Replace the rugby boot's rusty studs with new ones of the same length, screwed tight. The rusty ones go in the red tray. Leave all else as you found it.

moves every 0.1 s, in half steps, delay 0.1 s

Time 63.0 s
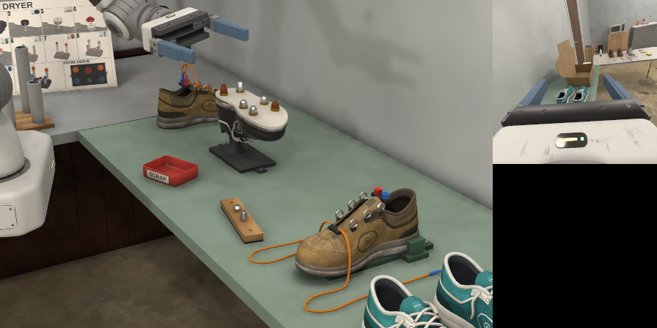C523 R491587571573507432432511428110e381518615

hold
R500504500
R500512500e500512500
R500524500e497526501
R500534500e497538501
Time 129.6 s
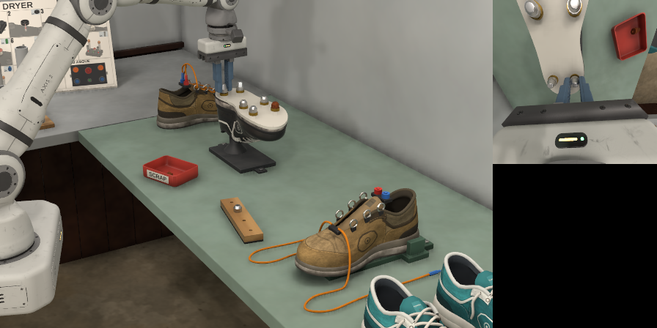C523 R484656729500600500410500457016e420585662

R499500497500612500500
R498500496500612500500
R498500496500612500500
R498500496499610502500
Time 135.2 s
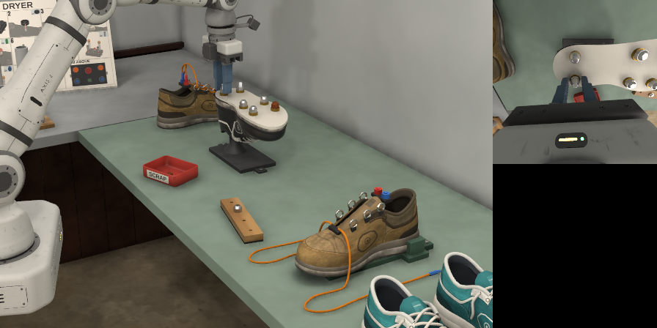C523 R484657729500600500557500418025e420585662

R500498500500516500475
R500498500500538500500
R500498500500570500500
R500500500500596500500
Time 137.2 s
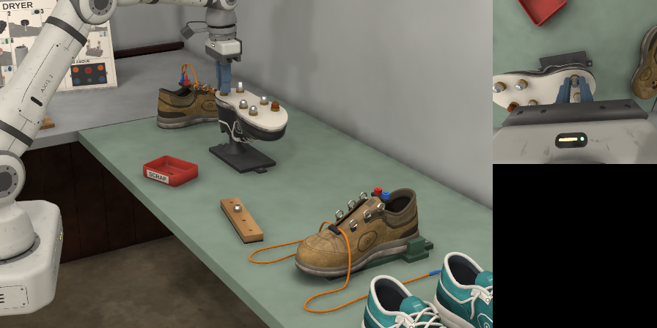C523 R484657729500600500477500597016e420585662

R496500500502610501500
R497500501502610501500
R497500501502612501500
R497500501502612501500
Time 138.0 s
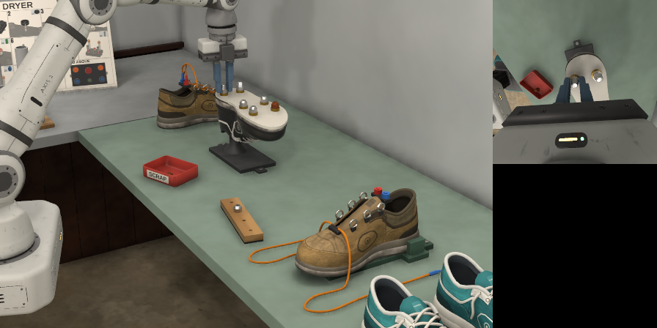C523 R484657729500600500599500514016e420585662

R497500501502600501500
R499500502500586500500
R499500502500552500500
hold
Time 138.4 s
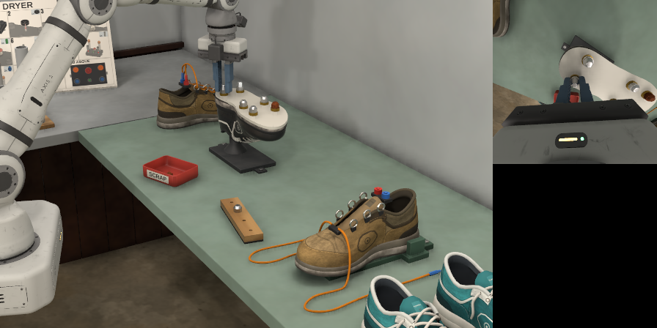C523 R484657729500600499585500447016e420585663

hold
hold
R499500502500484500510
R499500502500464500509
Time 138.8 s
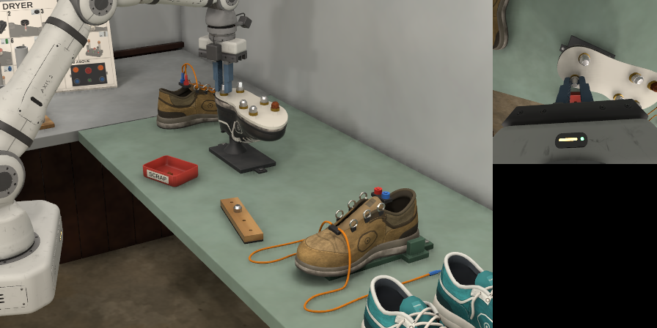C523 R484657729500600500584500446016e420585663

R499500502500434500500
R500500500500408500500
R501500498500396500500
R500498500500394500500
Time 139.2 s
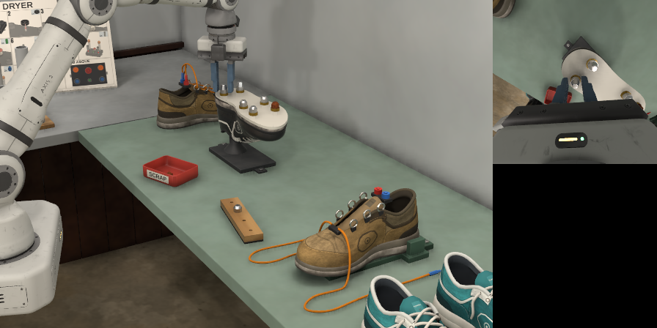C523 R484657729500600500600500498025e420585663

R498498499500392500500
R498500499500392500500
R500500500500394500500
R502500501500394500500
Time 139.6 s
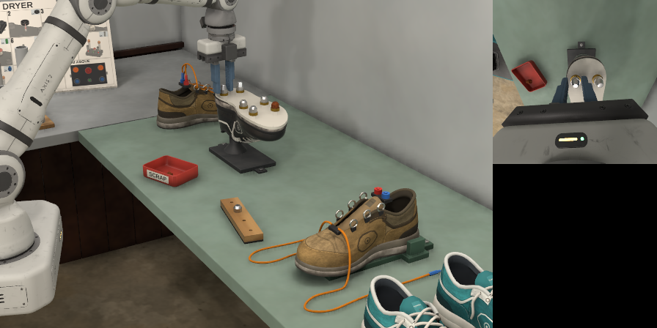C523 R484657729500600500578500563025e420585662

R500500500500394500500
R500498500500394500500
R500498500500394500500
R500500500500394500500
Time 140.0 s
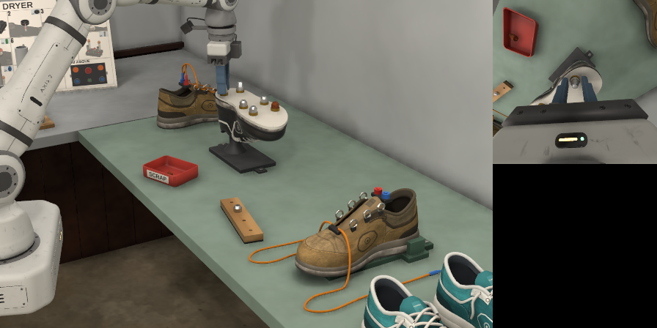C523 R484657729500600500509500600025e420585662

R500500500500394500500
R500500500498394499500
R500500500498394499500
R498500499500394500500
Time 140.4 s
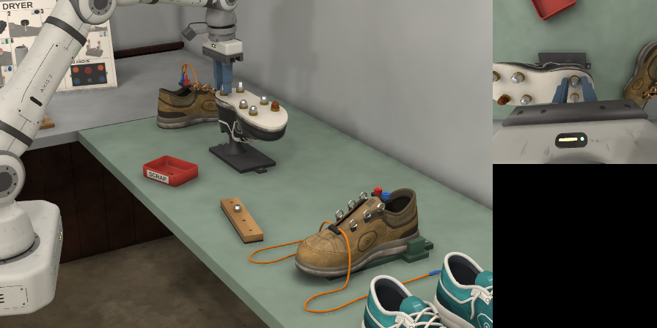C523 R484657729500600500428500569025e420585662

R498498499500402500500
R500498500500418500500
R500500500500452500500
hold
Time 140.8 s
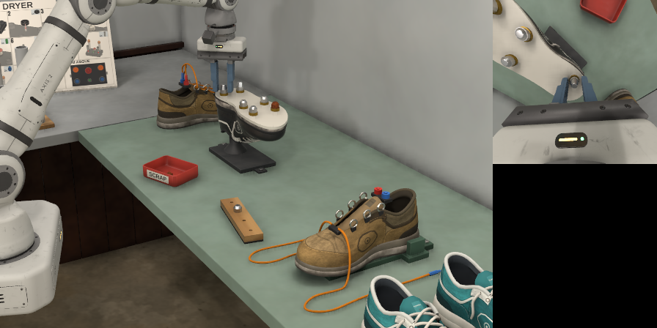C523 R484657729500600500401500510025e420585662

R500498500498498499500
hold
hold
R500500500500514500475
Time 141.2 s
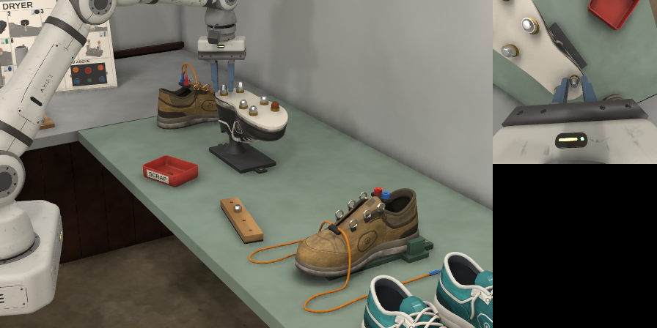C523 R484657729500600500400500508025e420585662

R500500500502532501500
R500500500502560501500
R498500499500584500500
R498500499500594500500
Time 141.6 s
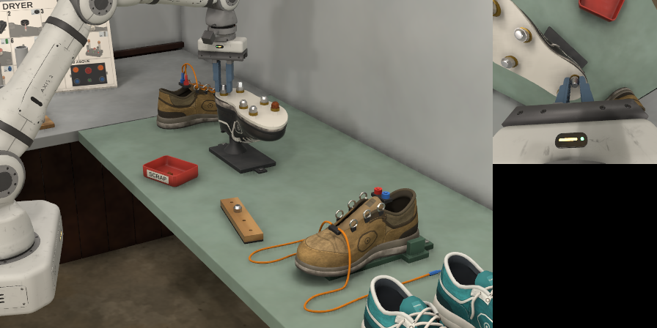C523 R484657729500600500408500540016e420585662

R498500499500596500500
R497500498500596500500
R497500498500596500500
R497500498500596500500
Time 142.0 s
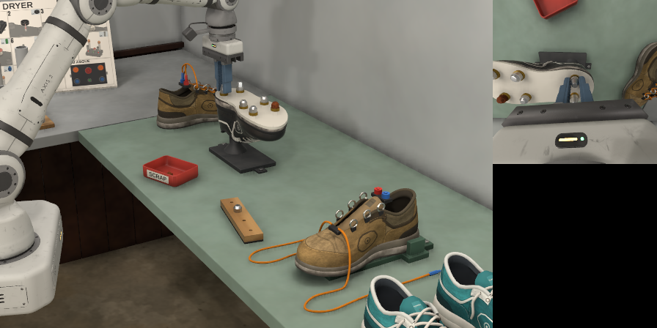C523 R484657729500600500449500586016e420585662

R497500498501596503500
R497500501501596503500
R497500501502596501500
R497500501500596500500
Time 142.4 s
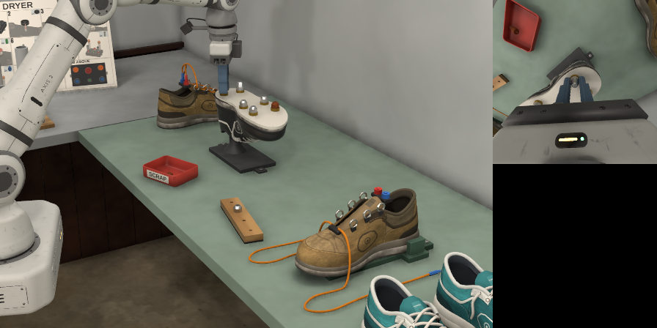C523 R484657729500600500527500596016e420585662

R497500501500594500500
R497500501502586501500
R497500501502574501500
R497500501500544500500
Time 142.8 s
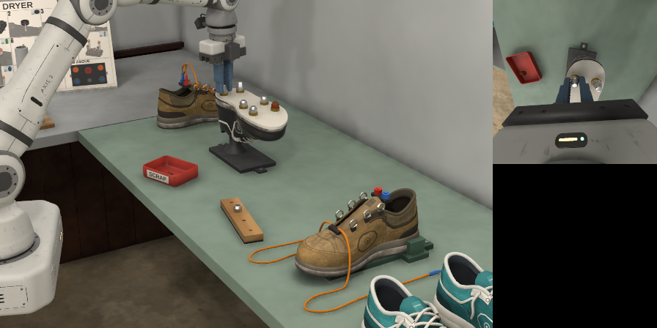C523 R484657729500600500581500559016e420585662

R498500499500516500500
R498500499
hold
R498500499500504500500
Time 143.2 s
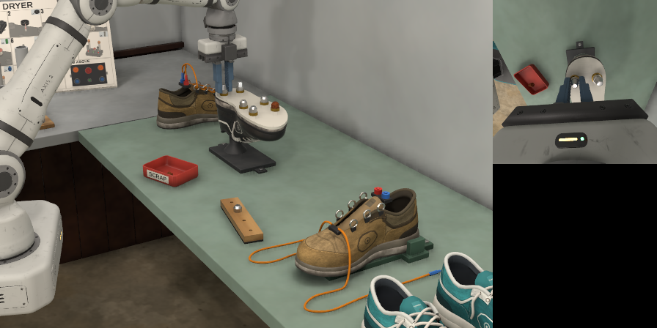C523 R484657729500600500588500548016e420585662

R498500499500516500500
R498500499500530500500
R498500499500536500500
R499500497500538500500
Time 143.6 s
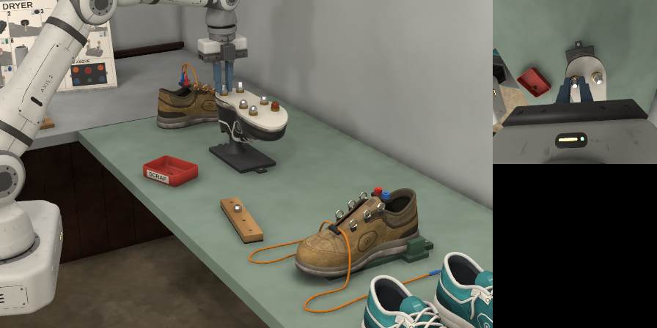C523 R484657729500600500594500535016e420585662

R498500499500538500500
R498500499500536500500
R498500499500524500500
hold
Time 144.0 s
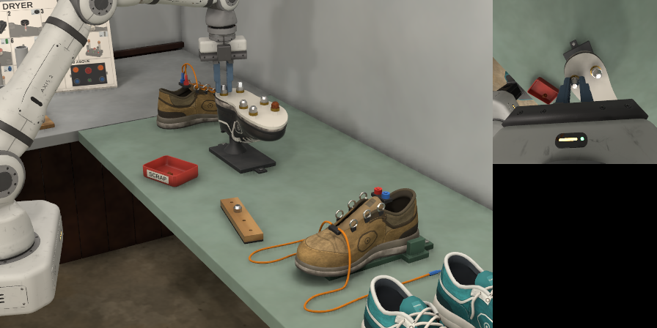C523 R484657729500600500600500510016e420585662

hold
R498500499500500500512
hold
hold
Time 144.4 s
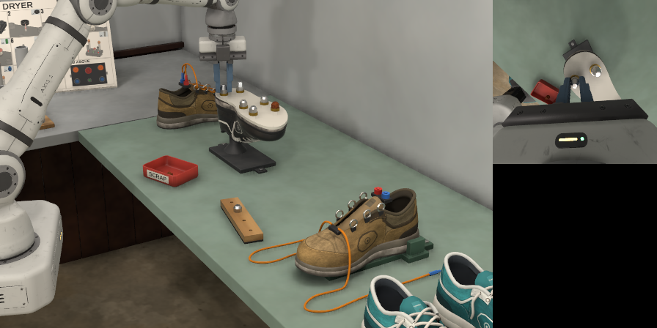C523 R484657729500600500600500508016e420585662

hold
R500496500
R500480500
R501464498
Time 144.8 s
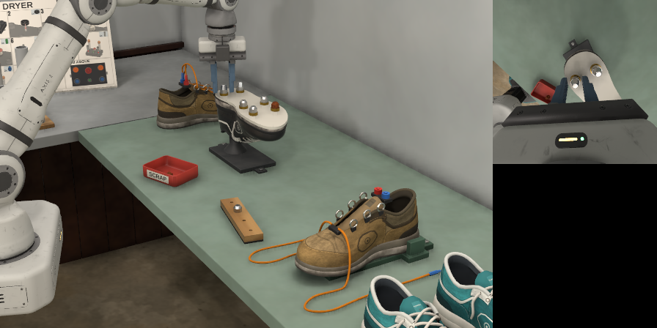C523 R484656729500600500600500508028e420585662

R510454487500506500500
R524452477500516500500
R538468465500526500500
R547488454500532500500
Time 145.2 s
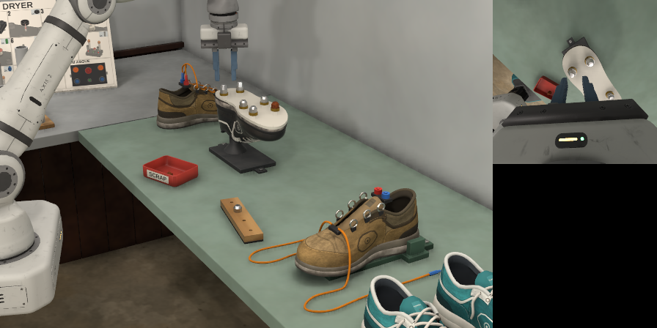C523 R487648726500600500600500502028e420584661

R552498450500534500500
R553500448500534500500
R552500450500534500500
R552498450500534500500
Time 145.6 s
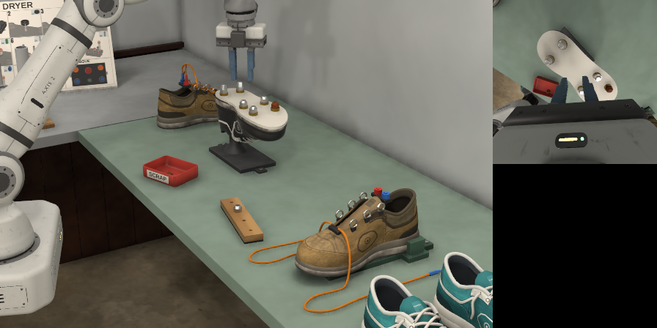C523 R499646715500600500597500474028e427586656

R553498448500534500500
R552500450500534500500
R546502456498530499500
R537504464498524499500
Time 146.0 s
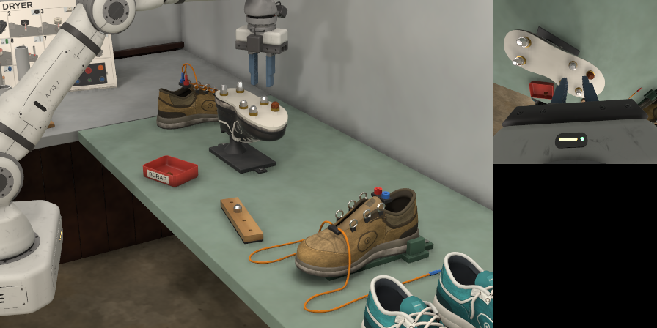C523 R510646704500600501587501450028e433589652

R524512477500516500500
R511516490
R502510497500502500500
hold
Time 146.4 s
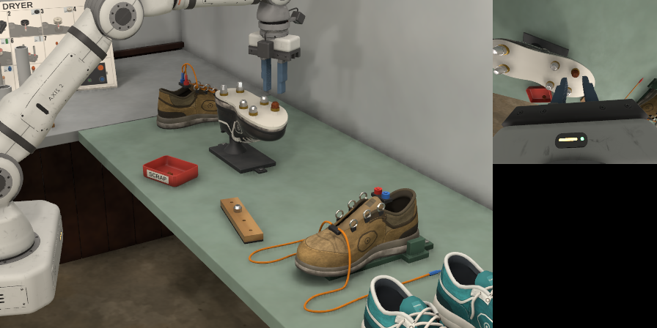C523 R515649700500600500582500442028e435590651

R500500500
hold
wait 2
R500516500
R502534501
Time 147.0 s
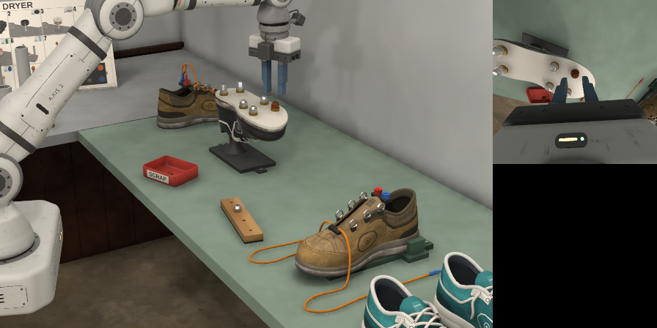C523 R515649700500600500581500442028e435590651

R502536501
R500526500
R500516500
R500510500
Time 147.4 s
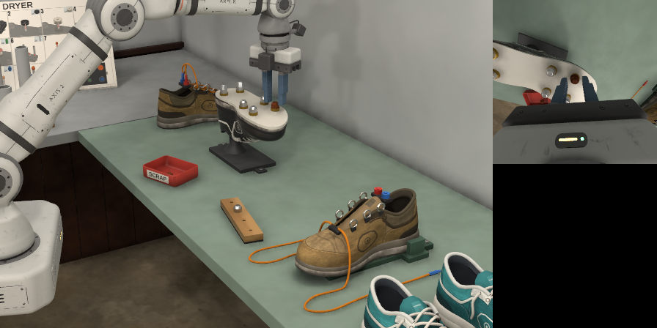C523 R515656700500600500582500442028e435591652

hold
hold
R500500500
hold
R499500502500498500472
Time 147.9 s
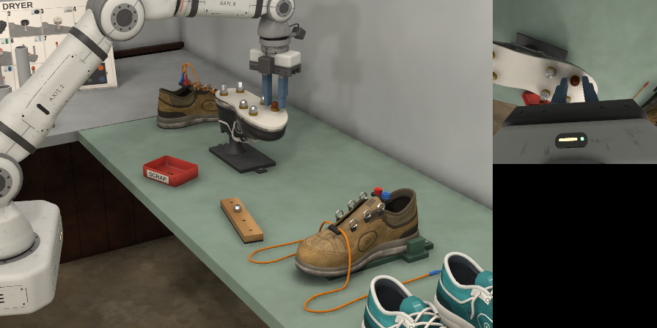C523 R515657700500600500582500442028e435591652

R499500502500484500500
R500500500500464500500
R500500500500434500500
R499500502500408500500
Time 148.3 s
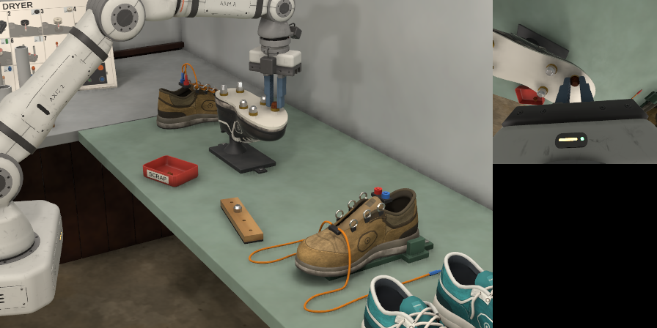C523 R515657700500600500594500467016e435591652

R499500502500396500500
R499500502500392500500
R499500502500392500500
R500498500500394500500
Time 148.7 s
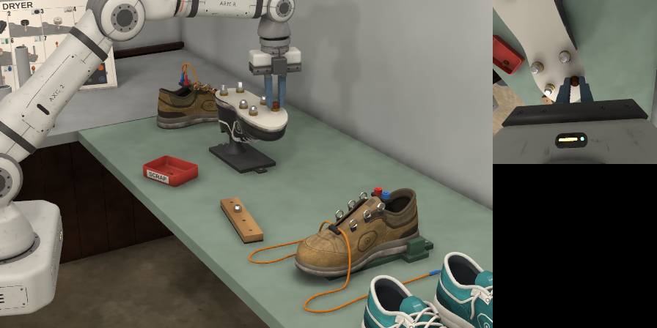C523 R515657700500600500594500534016e435591652

R500496500500394500500
R500496500500392500500
R500496500500392500500
R499496502500394500500
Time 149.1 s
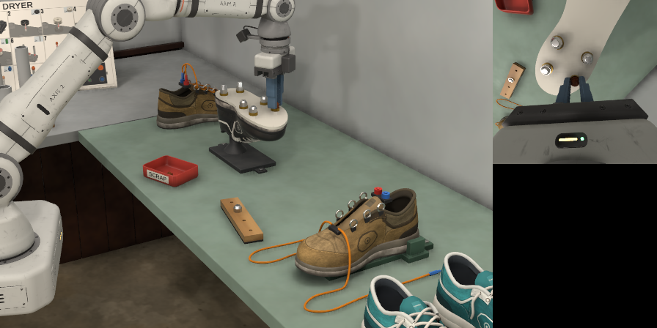C523 R515657700499600500531500595016e435591652

R499496502500394500500
R499496502500392500500
R499496502500392500500
R499496502500392500500
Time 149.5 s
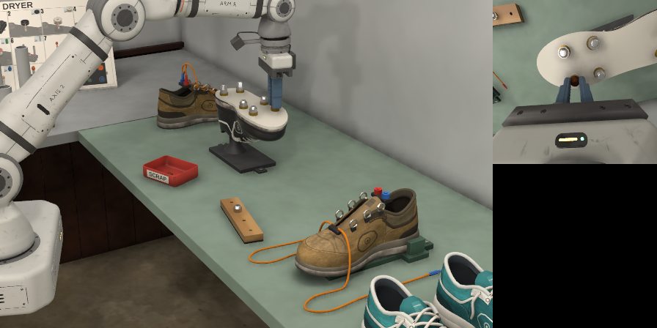C523 R515657700499600500453500588016e435591652

R499496502501394498500
R499496502501394498500
R499496502500392500500
R499494502500392500500
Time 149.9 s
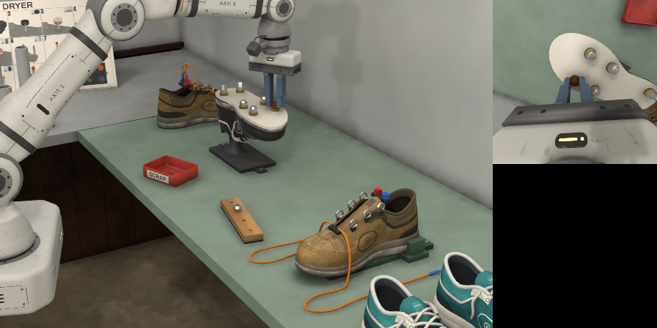C523 R515657700499600500404499528016e435591652

R499494502500394500500
R499494502501394498500
R499494502501392498500
R499494502500392500500
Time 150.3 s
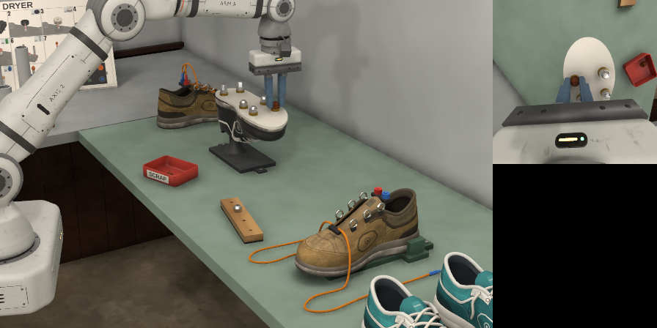C523 R515657700500600500413500450016e435591652

R499494502500392500500
R499494502500394500500
R499494502500394500500
R499494502500394500500
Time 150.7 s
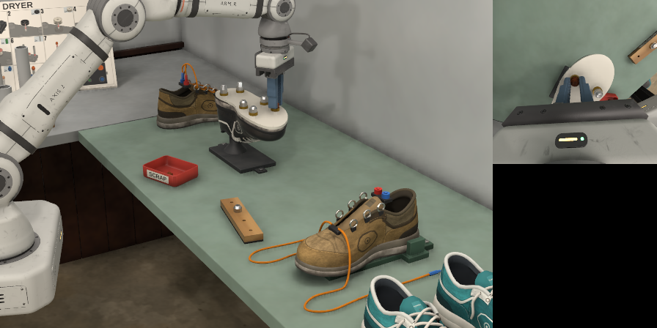C523 R515657700499600500475499403016e436591652

R499494502500402500500
R499494502500418500500
R499494502501452498500
R499494502501482498500
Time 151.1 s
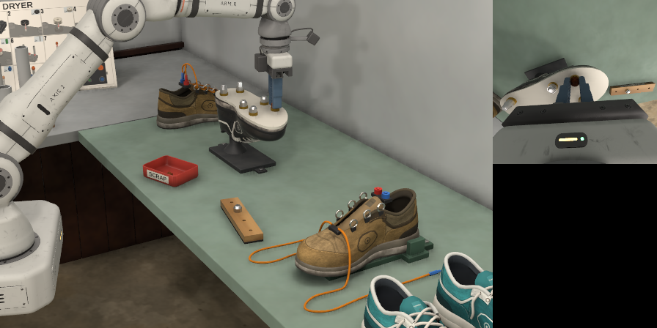C523 R515657700500600500531500405016e436591652

hold
hold
R499498502500518500510
R499500502500540500509
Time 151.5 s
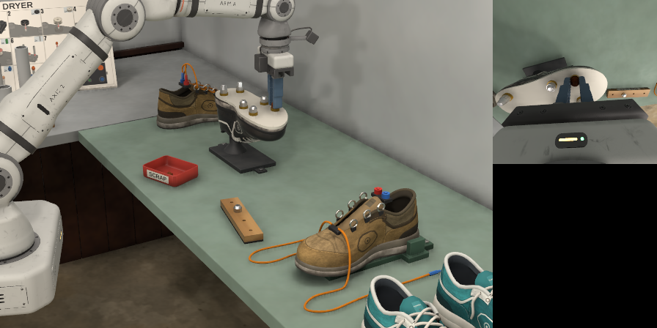C523 R515657700500600500530500405016e435591652

R499500502500570500500
R497500501500598500500
R498500499500610500500
R500500500500612500500
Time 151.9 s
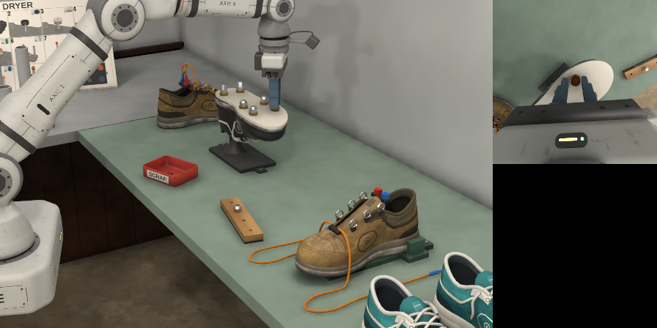C523 R515657700500600500466500406025e435591652

R500500500500612500500
R501500498500612500500
R499498497500610500500
R500500500500610500500
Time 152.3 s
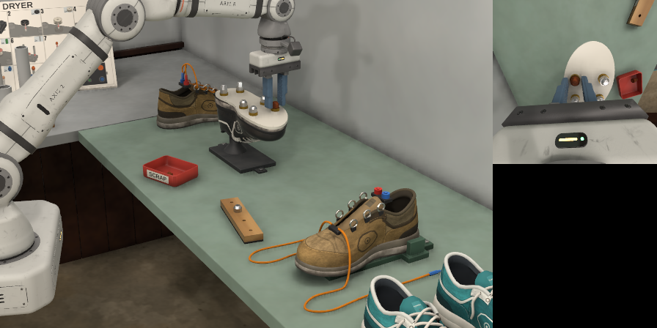C523 R515657700500600500407500462025e435591652

R500500500500612500500
R500500500500612500500
R500498500500612500500
R500498500500610500500
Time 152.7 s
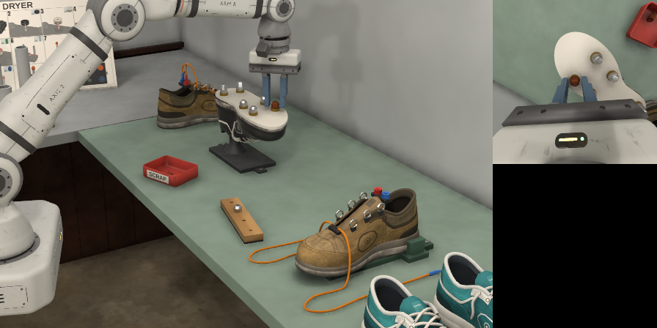C523 R515657700500600500410500544025e435591652

R500500500500610500500
R498500499500612500500
R498500499500612500500
R500498500500610500500
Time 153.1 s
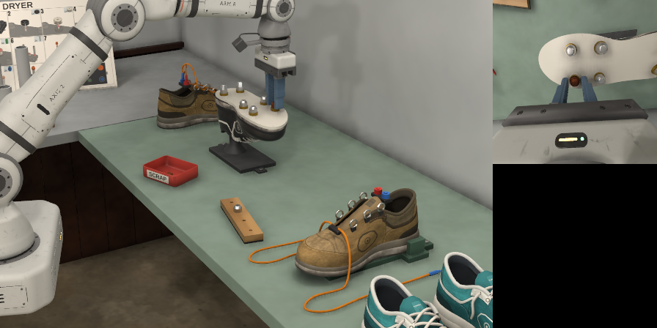C523 R515657700500600500472500596025e435591652

R500500500500610500500
R500500500500612500500
R500498500501612498500
R500500500501612498500
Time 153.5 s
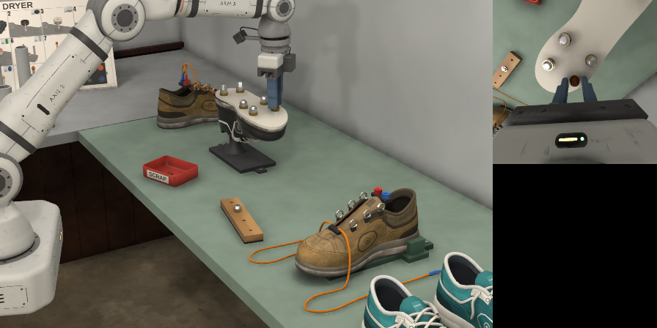C523 R515657700500600500552500585025e435591652

R497500501500612500500
R500500500500610500500
R500500500500610500500
R500498500500612500500
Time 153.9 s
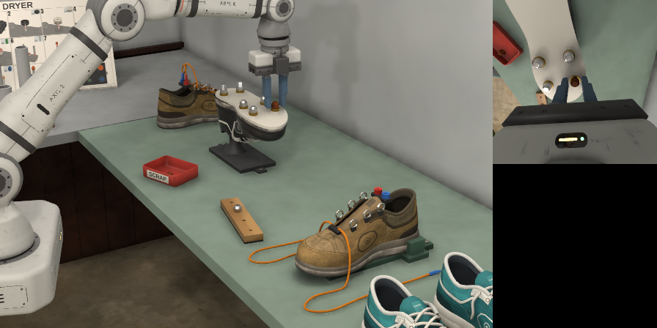C523 R515657700500600500598500519025e435591652

R500498500501612498500
R500500500501610498500
R498500499500600500500
R500500500500584500500
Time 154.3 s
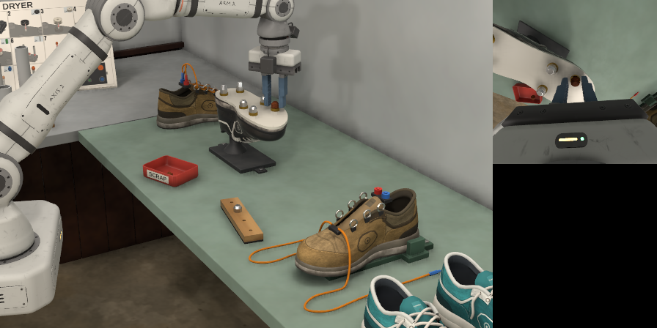C523 R515657700500600500586500449025e435591652

R500500500500550500500
R500498500500518500500
hold
hold
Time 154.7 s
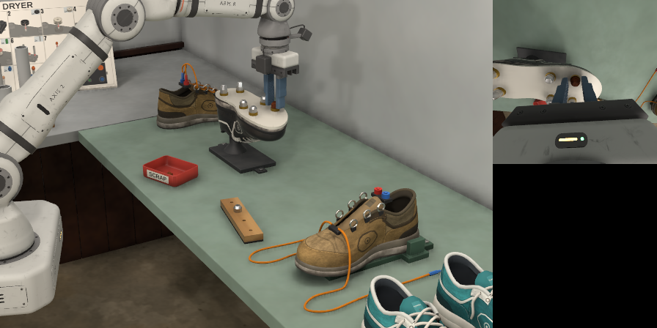C523 R515657700500600500566500425025e435591652

R498500499500484500475
R498500499500462500500
R500498500500430500500
R499498502500404500500
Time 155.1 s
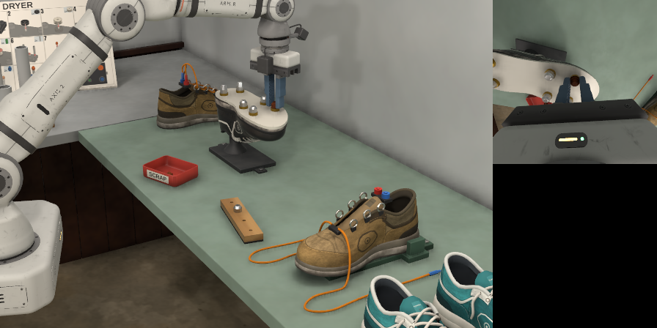C523 R515657700500600500585500447017e435591652

R499498502500392500500
R499498502500388500500
R499498502500388500500
R499496502500388500500
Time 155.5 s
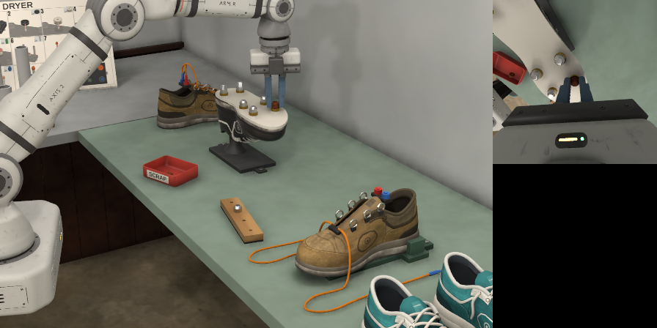C523 R515657700500600500597500526016e435591652

R499494502500388500500
R499494502500388500500
R499494502500388500500
R499494502500390500500
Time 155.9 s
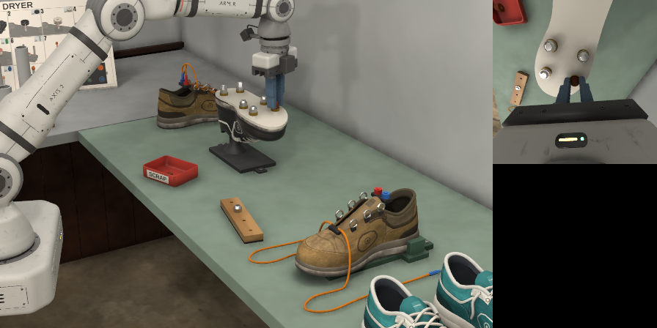C523 R515657700500600500554500584016e435591652

R499494502500390500500
R499494502500388500500
R499494502500388500500
R499494502498388499500
